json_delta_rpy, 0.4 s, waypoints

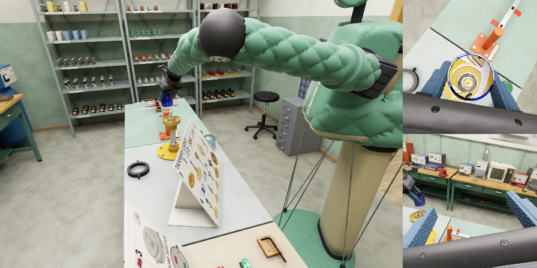R 720 -414 1330, 81 58 -7, 56 -74 37, 110. L 867 8 1103, 43 -37 -82, -66 -75 0, 59. Base. Camera 478 1087 1474, 17 -87 -46, -98 -18 -2

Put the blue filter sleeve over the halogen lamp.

{"right": {"position": {"x": 1.4, "y": -0.4, "z": -0.8}, "rotation": {"roll": 0.0, "pitch": 0.1, "yaw": 0.0}}, "left": {"position": {"x": -14.8, "y": -1.5, "z": -16.0}, "rotation": {"roll": 0.0, "pitch": 0.3, "yaw": -0.1}, "grip": 0.49}}
